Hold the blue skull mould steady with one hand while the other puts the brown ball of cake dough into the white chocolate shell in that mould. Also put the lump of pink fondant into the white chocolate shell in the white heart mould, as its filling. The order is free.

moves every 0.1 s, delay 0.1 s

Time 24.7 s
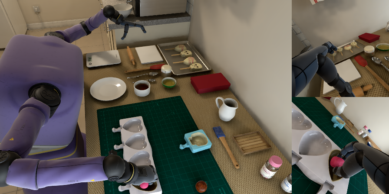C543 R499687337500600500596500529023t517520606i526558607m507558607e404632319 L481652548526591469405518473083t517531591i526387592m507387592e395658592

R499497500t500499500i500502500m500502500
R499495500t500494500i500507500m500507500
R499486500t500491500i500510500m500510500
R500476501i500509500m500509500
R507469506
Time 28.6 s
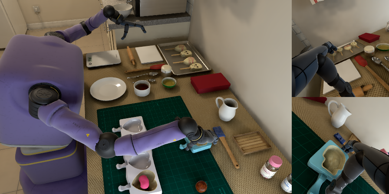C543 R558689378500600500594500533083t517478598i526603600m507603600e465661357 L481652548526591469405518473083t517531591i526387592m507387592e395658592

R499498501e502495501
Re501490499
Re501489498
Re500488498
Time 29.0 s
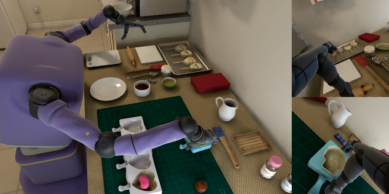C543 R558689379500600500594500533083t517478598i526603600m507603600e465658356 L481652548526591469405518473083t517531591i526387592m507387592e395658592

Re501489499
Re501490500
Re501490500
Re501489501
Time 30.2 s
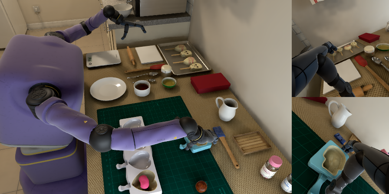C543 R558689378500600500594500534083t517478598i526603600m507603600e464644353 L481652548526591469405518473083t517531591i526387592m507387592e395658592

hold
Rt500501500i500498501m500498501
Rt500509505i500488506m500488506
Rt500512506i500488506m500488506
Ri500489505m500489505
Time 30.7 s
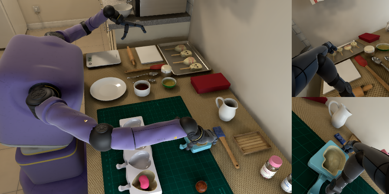C543 R558689379499600500594501534083t517482600i526597603m507597603e464643353 L481652548526591469405518473083t517531591i526387592m507387592e395658592

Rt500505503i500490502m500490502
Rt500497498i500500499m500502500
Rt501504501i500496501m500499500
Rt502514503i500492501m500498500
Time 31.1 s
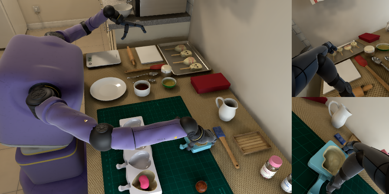C543 R558689379499600500594501534083t516482601i526591606m507591606e464643353 L481652548526591469405518473083t517531591i526387592m507387592e395658592

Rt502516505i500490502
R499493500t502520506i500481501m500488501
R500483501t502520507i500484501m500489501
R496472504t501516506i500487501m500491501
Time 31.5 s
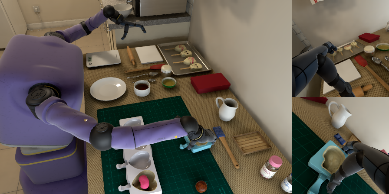C543 R558687378499600500594501534083t516485600i526590606m507590606e464643353 L481652548526591469405518473083t517531591i526387592m507387592e395658592

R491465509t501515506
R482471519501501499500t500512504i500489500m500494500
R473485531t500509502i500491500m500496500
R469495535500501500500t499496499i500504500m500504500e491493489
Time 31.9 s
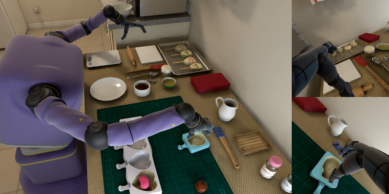C543 R553676385500600500594500533060t517503608i526578607m507578607e462638351 L481652548526591468405518473083t517531591i526387592m507387592e395658592

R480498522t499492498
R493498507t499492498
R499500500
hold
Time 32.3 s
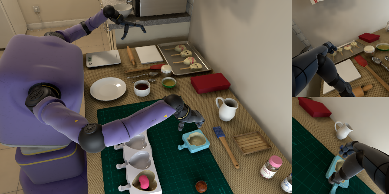C543 R547675392500600500595500532070t517498606i526583607m507583607e459636347 L481652548526591468405518473083t517531591i526387592m507387592e395658592

hold
R508501487500499500500t500497500i500505500m500505500
R517505474500497500500t500486495i500516495m500516495
R520510468500497500500t500482492i500519493m500519493
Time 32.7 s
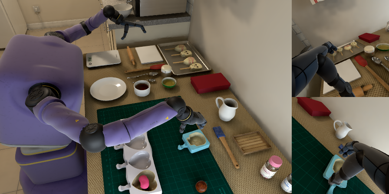C543 R549676389500600500594500533076t516495606i526586607m507586607e459637347 L481652548526591468405518473083t517531591i526387592m507387592e395658592

R518513470500497499500i500514494m500514494
R511517481t499491495
R504521493
R500519499
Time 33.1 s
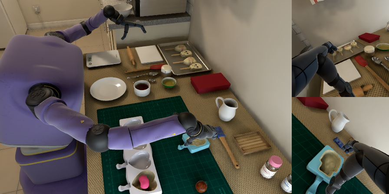C543 R556685379500600501593500537083t516478598i526603600m507603600e463642351 L481652548526591469405518473083t517531591i526387592m507387592e395658592

R499515500t501500500
R498507500
Rt501501500
hold
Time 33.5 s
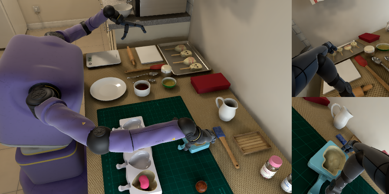C543 R556689379500600500593500537083t517478598i526603600m507603600e463644351 L481652548526591469405518473083t517531591i526387592m507387592e395658592

L499499500
Rt500502502i500494504m500494504
Rt500511506i500488506m500488506
Rt500511506i500488506m500488506
Rt500509504i500488503m500488503
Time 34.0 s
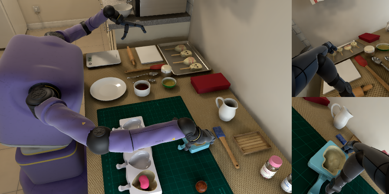C543 R556689379500600500593500537083t517483602i526595605m507595605e462644351 L481652548526591469405518473083t517531591i526387592m507387592e395658592

Rt500502501i500489501m500489501
Rt500510503i500497501m500499500
Rt500520505i500493502m500499501
Rt501529506i500488502m500497501
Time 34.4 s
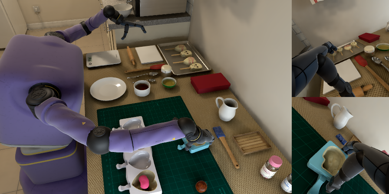C543 R556689379500600500593500537083t517485603i526590606m507590606e463644351 L481652548526591469405518473083t517531591i526387592m507387592e395658592

Ri500485501m500494501
Rt501525504i500481502m500490502
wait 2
R499490501i500482502
R499479502e504490505
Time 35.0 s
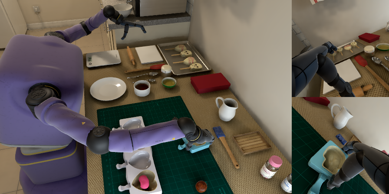C543 R556689378500600500593500537083t516489604i526591606m507591606e463644351 L481652548526591469405518473083t517531591i526387592m507387592e395658592

R494469507
R487467514
R479478525500501500500
R472490534500502500500
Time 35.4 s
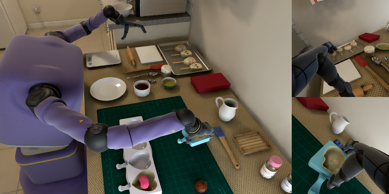C543 R553677383500600500593500537083t517490604i526592606m507592606e460638348 L481652548526591469405518473083t517531591i526387592m507387592e395658592

R469496538500503500500
R469497538500503500500e495492496
R469498539500502501500
R469499539501502501500
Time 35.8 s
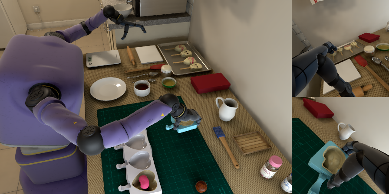C543 R540677399501600499594500533083t517490604i526592606m507592606e457635345 L481652548526591469405518473083t517531591i526387592m507387592e395658592

R471504536501502500500
R475510531500502500500
R484518519
R493522507
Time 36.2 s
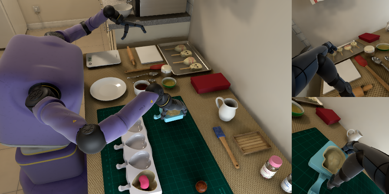C543 R529679412501600499595500530083t517490604i526592606m507592606e458635346 L481652548526591468405518473083t517531591i526387592m507387592e395658592

R498521501
R499515500501500500500
R499508500
hold
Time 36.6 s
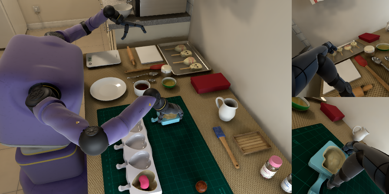C543 R528689414500600500595500530083t517490604i526592606m507592606e459639346 L481652548526591468405518473083t517531591i526387592m507387592e395658592

hold
Rt500523504i500481502m500489502
hold
Le498493502
R498499500e502497503 Le494485504
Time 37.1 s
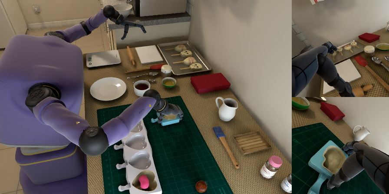C543 R528689414500600500595500530083t517489604i526592606m507592606e459639346 L481652548526591469405518473083t517531591i526387592m507387592e395658592

Le493483504
Le493483504
L499498499e494484503
Le495485502
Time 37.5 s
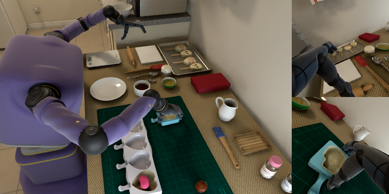C543 R528689414500600500595500530083t516489604i526591606m507591606e459638346 L481653548526591469405518473083t517531591i526387592m507387592e390649594

Le494484502
Le496486501
Le496488501
Le497487500
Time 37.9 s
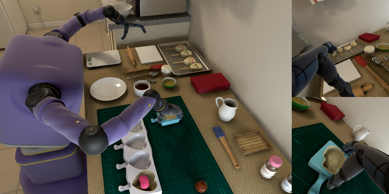C543 R528689414500600500595500530083t516489604i526591606m507591606e459638346 L481652548526591469405518473083t517531591i526387592m507387592e388644595

Le496485500
Le498486499
Le498487499
Le498488499
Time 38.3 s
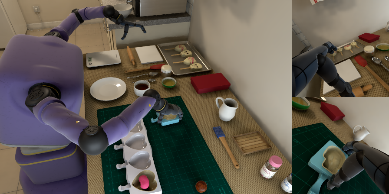C543 R528689414500600500595500530083t516489604i526591606m507591606e459638346 L481652548526591469405518473083t517531591i526387592m507387592e386638595

hold
hold
hold
R499498500t501520504i500484502m500491502 Lt500499501i500504503m500504503
R499496500t500508502i500493501m500496501 Lt500497502i500503501m500502501
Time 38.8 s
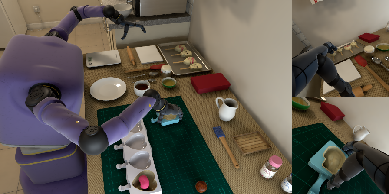C543 R528689414500600500595500530083t516489604i526591606m507591606e459638346 L481653548526591468405517473083t517530591i526388593m507388593e385635595

R499487500t500499500i500501500m500501500 Lt500490506i500509504m500505502
R499476499t500497498i500503499m500503499 Lt500497503i500502501m500501501
R500465498t500496497i500505497m500505497 Lt500492505i500509504m500504502
R501461493t500494497i500507496m500507496 L500499497t500504498i500500501m500500501
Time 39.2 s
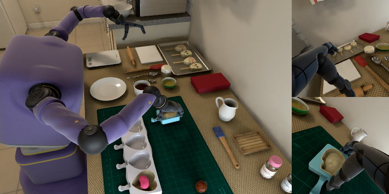C543 R528682414500600500595500530083t517487603i526594606m507594606e458637346 L481652548526591469405517473083t517525595i526392595m507392595e385635595

R504468479500502500500t500496498i500505497m500505497 L506502482498500500500t500498501i500504502m500501501
R508480464500504500500e490495490 L512506464496500500500t500489506i500511504m500505502
R511491455500504500500 L515508452495501501500t499500500i500501501m500499500e536493487
R512497452500504500500 L516508449495501501500t500505498i500496499m500496499e539494484
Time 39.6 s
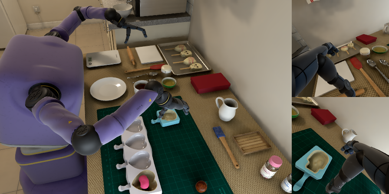C543 R532671400500600500597500526083t517482601i526599603m507599603e454634341 L486655535525590464405515473083t517519599i526398598m507398598e394633592

R511500451500504500500 L516508449495500500500i500494498m500494498e541495480
R511500451500504500500 L516509449495500500500
R511501452500504500500 L517509450495500501500
R511501452500504500500 L517509450494500501500
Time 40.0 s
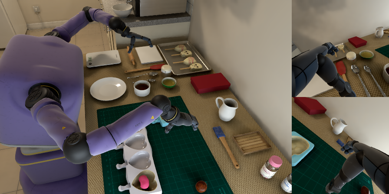C543 R537671382500600500598500521083t517482601i526599602m507599602e450635337 L493659515524588459405513472083t517527595i526392596m507392596e407632586

R511500452499504500500 L516508449494500500500e538504470
R511499452499504500500 L516508449495500500500e536503467
R511500452500504499500 L516509450495500501500e534505465
R511500452500504499500 L516509450494500501500e532508463
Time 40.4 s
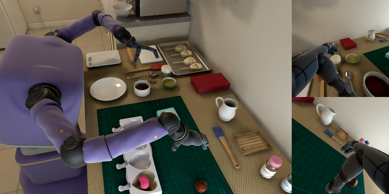C543 R543672358500600500599500514083t517482601i526599602m507599602e448638335 L502663490523584451405509471083t517527595i526392596m507392596e427633569

R511500452499504500500 L517509450494500500500e529510461
R511500454499504500500 L517508451495500500500e526510459
R510499458500504499500 L516508451495500500500e524511457
R508499464500504500500 L516509450494500500500e521513456
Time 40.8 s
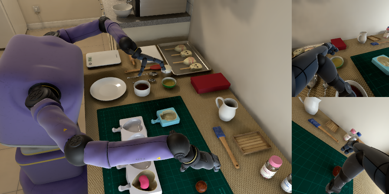C543 R548673340500600500600500509083t517482601i526599602m507599602e450638337 L509667471522581445405506470083t517527595i526392596m507392596e436636556

R504499480 L516509450494500500500e518513454
R500498495 L516508451495500500500e515512451
R498498500 L515509451495500501500e511514450
L516508451495500501500e507514447
